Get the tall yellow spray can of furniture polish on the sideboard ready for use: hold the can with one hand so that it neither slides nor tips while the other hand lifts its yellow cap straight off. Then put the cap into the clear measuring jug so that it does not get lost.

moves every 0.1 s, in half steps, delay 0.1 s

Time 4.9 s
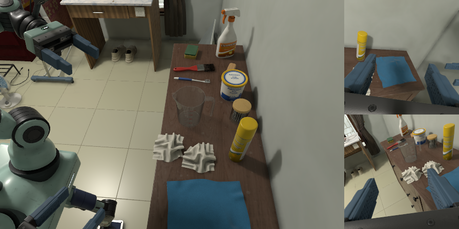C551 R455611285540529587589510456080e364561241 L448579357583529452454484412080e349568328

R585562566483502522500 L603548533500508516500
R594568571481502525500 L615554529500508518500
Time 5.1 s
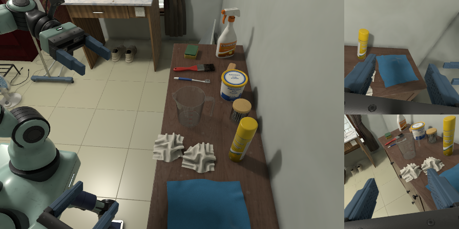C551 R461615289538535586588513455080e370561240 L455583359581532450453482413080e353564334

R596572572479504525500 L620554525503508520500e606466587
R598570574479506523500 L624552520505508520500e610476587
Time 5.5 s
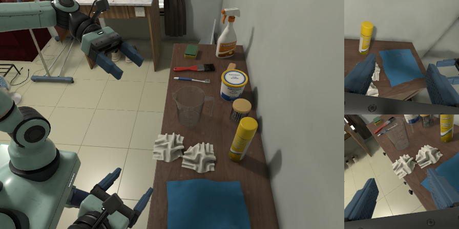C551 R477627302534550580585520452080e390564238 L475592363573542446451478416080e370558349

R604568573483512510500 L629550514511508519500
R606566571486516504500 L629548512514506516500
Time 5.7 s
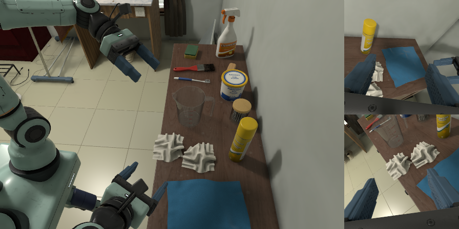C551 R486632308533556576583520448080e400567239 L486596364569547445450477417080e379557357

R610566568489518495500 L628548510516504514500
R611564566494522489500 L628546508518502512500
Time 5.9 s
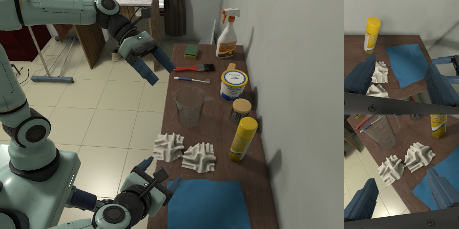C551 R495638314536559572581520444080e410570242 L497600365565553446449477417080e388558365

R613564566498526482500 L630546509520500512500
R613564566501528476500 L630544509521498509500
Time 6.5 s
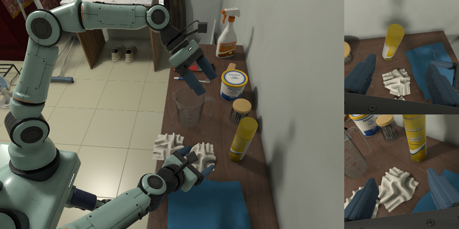C551 R524657332563548561567505426080e441598246 L531614367560568458451490413080e421578389

R600554543512530470500e573672517 L592562464521494503500
R590544541511526474500 L571560457518494502500
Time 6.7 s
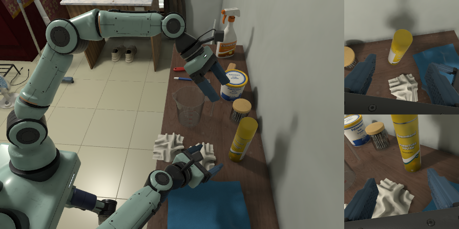C551 R531661335570542558563503422080e445606246 L538618365559571462452493413080e426581388

R573534537508518481500 L551552461514496502500
R560528530506512487500 L540546469
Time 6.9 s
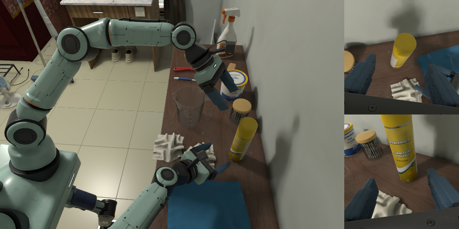C551 R540665340578534553556501417080e451623251 L545624360559574467453498412080e435586383

R541518523 L526534481
R522508513501504496500 L515518490502498500500
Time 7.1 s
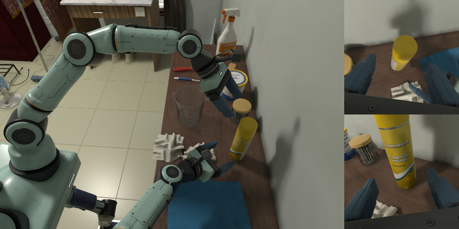C551 R543667342579532552555500416080e452626253 L547627358559574468453499411080e437588382

L506506497
hold
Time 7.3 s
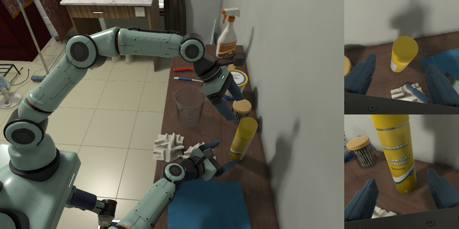C551 R545667343580531551554500416080e453629256 L548628358559575469454500411080e439589381

hold
hold
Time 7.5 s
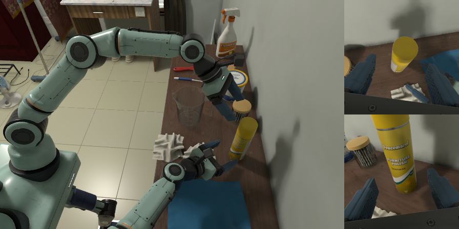C551 R545667343580531551554500416080e453629256 L548628357559575469454500411080e439589381

R515506510 L509512495
R533514522 L521528489
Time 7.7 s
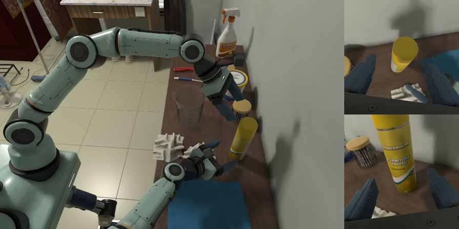C551 R545667343580531551554500416080e453629256 L548628357559575469454500411080e439589381

R553522533 L534544481
R564528540 L540554481
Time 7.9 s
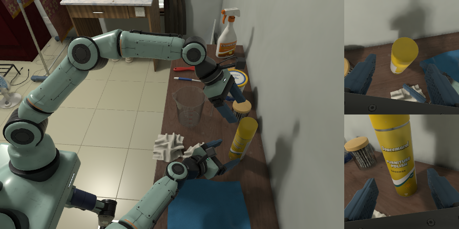C551 R548669345580531551554500416080e453630259 L550631356559575469454500411080e440590381

R564526540 L540552479
R555524535 L536548481
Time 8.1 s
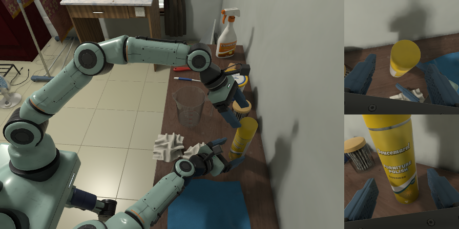C551 R554671348580531551554500416080e454633266 L554635355559575469454500411080e443594379

R544522527500500500500 L528536484
R533512522 L523528489
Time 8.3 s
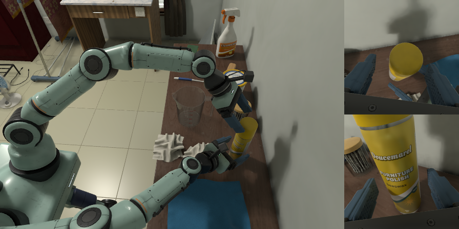C551 R559674351580531551554500416080e453637279 L557640353559575469454500411080e448599376

R520500516 L513516492
R509492511500500498500
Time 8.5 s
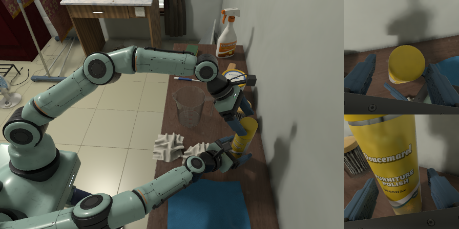C551 R561675353580532551554500416080e452638283 L558641352559575469454500411080e448600376

hold
L500500500
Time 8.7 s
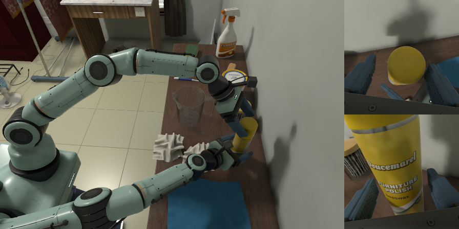C551 R562674354580531551554500416080e451638287 L559642352559575469454500411080e449601375

hold
hold
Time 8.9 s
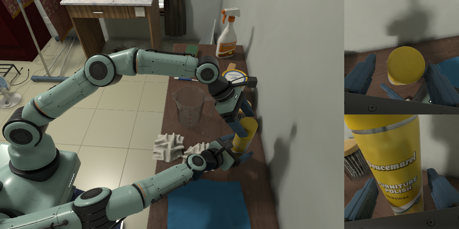C551 R562674354580531551554500416080e451638287 L559642352559575470454500411080e449601375

hold
R500500500500500500460 L500500500500500500460
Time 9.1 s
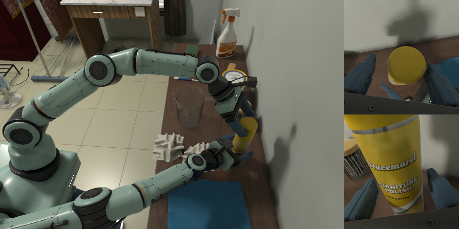C551 R562674354580531551554500416080e451638287 L559642352559575469454500411080e449601375

R500500500500500500460 L500500500500500500460
R500500500500500500460 L500500500500500500460
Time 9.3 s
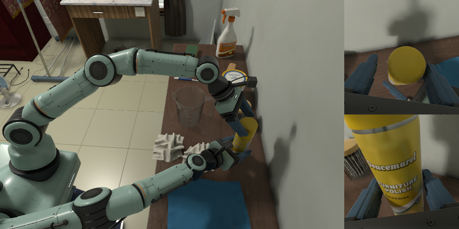C551 R562674354580531551554500416058e451638288 L559642351559574469454500411056e449601375

R500502498500500500490 L500502502500500500490
R500502498500500500490 L500500502500500500490
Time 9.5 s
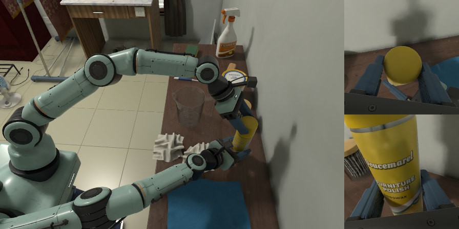C551 R561674354580531551554500416058e451638288 L559642351559574469454500411055e449601375

R500500498500500500490 L500498502500500500490
L502492502
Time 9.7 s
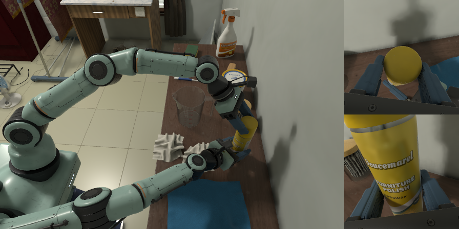C551 R561674354580531551554500416058e451638287 L559642351559574469454500411055e449601376

L502484502
R502502498 L502474502
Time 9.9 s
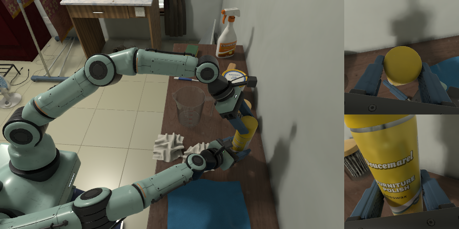C551 R561673354580531551554500416058e451638287 L559642352559575469454499411055e449601375

L500460500
L498456500
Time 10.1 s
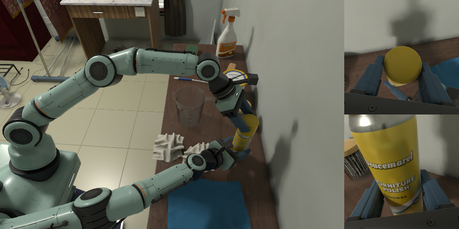C551 R561674354580531551554500416058e451638287 L559639352559574469454500411055e449601375

L500452498
L500452498
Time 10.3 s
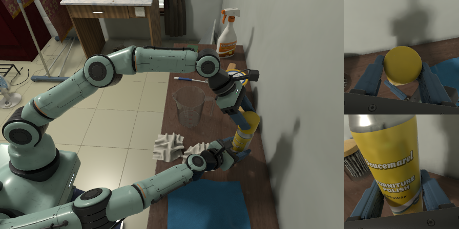C551 R562674353580531551554500416058e451638287 L559635352559574469454500411055e449600374

L500460498
L500470500
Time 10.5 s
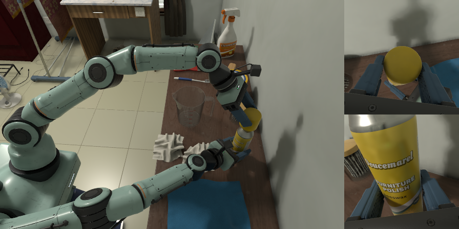C551 R562674353580531551554500416058e451638287 L559631352559574469454500411055e450600372

hold
hold
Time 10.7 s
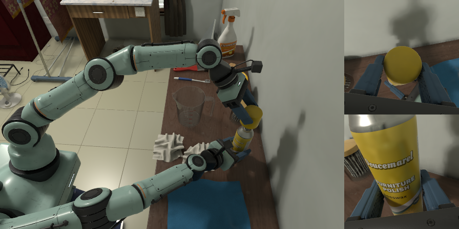C551 R562674353580531551554500416058e451638287 L559629352559574469454500411055e450601371

hold
hold
R500500500500500500522 L488498514
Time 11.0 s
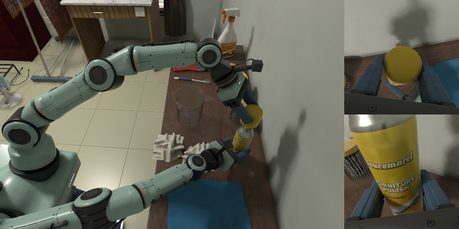C551 R562674353580531551554500416058e451638287 L559628352559574469454500411055e451601370

R498504498 L474496532
R487500490500502502500 L453492555502504504500
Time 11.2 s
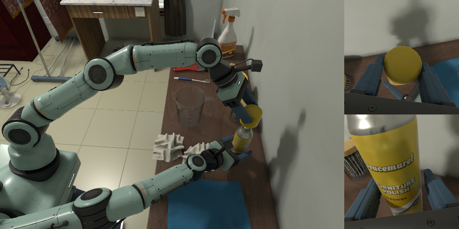C551 R562674353580531551554500416080e451639287 L557628353559574469454500411055e449598373

R469492482 L437492571505508505500e448460565
R449476468500500500500 L422492585507512509500e444462568
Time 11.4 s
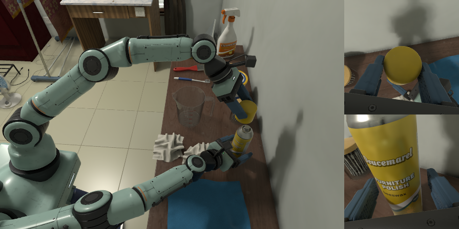C551 R561675353580531551553500416080e452638285 L554628357559575469453500412055e447596375

R432466458e509460370 L415496592507516511500
R417456450 L410496598508518513500
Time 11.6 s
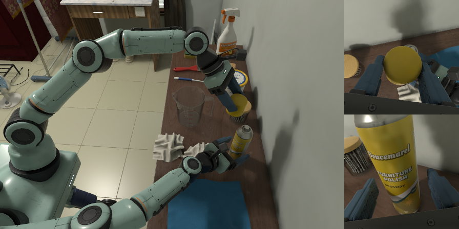C551 R555672349580531551553500415080e454635270 L546627367555578469449501414055e439592384

R410454445 L408500599510518515500
R410452445 L408506599510518515500
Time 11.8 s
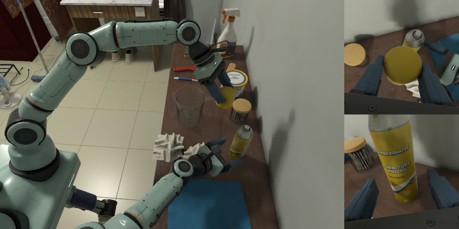C551 R549669346580531551553500415080e454632265 L540627373551580468446501416055e437590386

R417448448 L410514596510518515500
R428446455 L417526591508516513500
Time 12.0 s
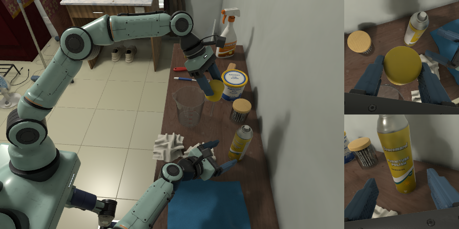C551 R540663340580531551554500416080e451626251 L530628383545583468440501420055e430587391

R439450462 L426534582508514513500
R452456470 L438538569505512509500
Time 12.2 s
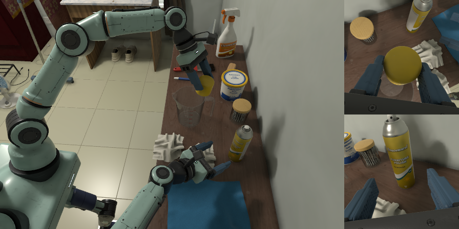C551 R534659336580531551554500416080e449621245 L524630391541585468437501422055e427586394

R463464477 L449538557505510507500
R476478485 L459534544505508505500
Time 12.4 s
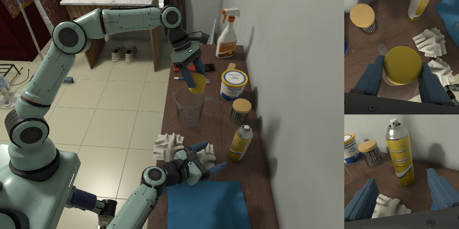C551 R531655334580531551554500416080e447617242 L519633396538587468434500425055e424586396

L470528534
L482518520
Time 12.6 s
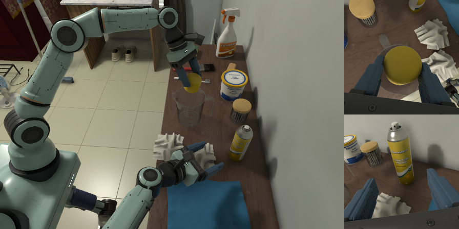C551 R530654333580531551554500416080e446616241 L517635398536588468433500426055e424585397

L493510509500500502500
hold
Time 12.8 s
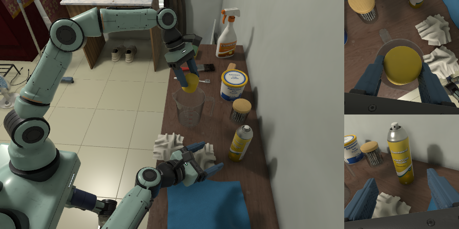C551 R529654333580531551554500416080e446615241 L515637400536588468433500426055e423585397

hold
hold
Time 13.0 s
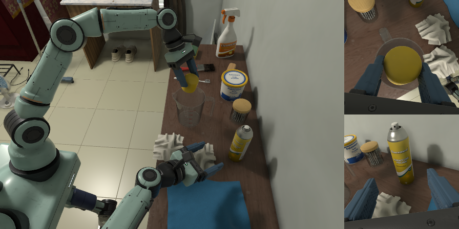C551 R529654333580531551554500416080e446615241 L515637400535588468433500426055e423585398

L500516500504500503500
L500532500507500509500
L502556498514500516500
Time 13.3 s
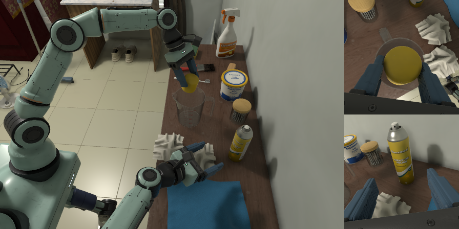C551 R529654333580531551554500416080e446615241 L515638400535588469433500426055e423585397

L502570498519500522500
L504580498523500525500
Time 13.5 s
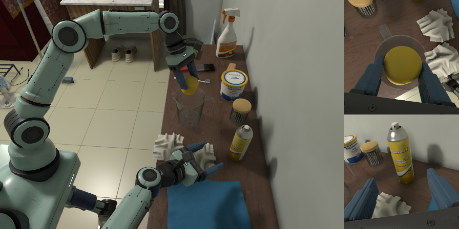C551 R529654333580531551554500416080e446615241 L515643400530591473433500426055e426588397

L502584498526500529500
L502584498528500531500
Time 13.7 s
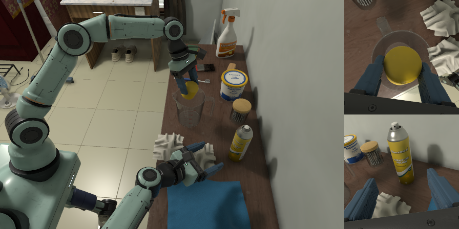C551 R529654333580531551554500416080e446615241 L516650400523595479433500426055e430590395

L502584498528500531500e558546478
L502580498526500527500
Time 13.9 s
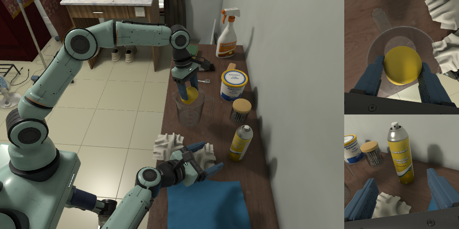C551 R529654333580531551554500416080e446615241 L516655400516597485433499426055e433592394

L502576500523500523500
L500568500516500516500
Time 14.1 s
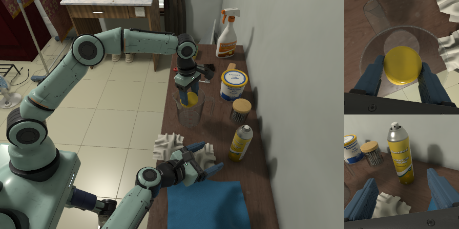C551 R529654333580531551554500416080e446615241 L516664399506600494433500426055e439598392

L500558500509500511500
L500544500
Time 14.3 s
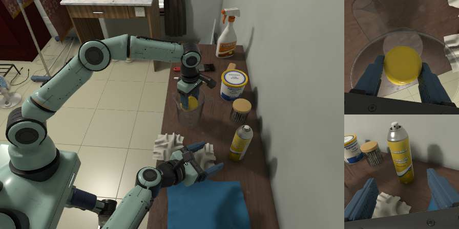C551 R529654333580531551554500416080e446615241 L516668399502600498433500426055e441599391

L500534500502500502500
hold
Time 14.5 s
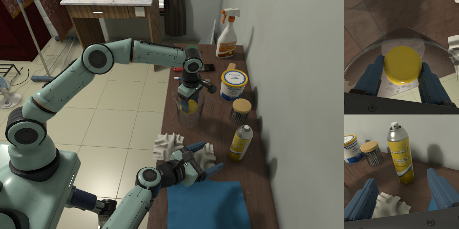C551 R529654333580531551554500416080e446615241 L516673399500600500433500426055e443602390

L500510500
hold
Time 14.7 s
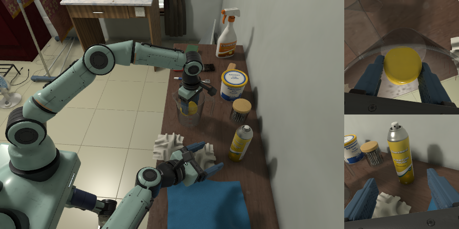C551 R529654333580531551554500416080e446615241 L516675399500600500433500426055e443602390

hold
hold
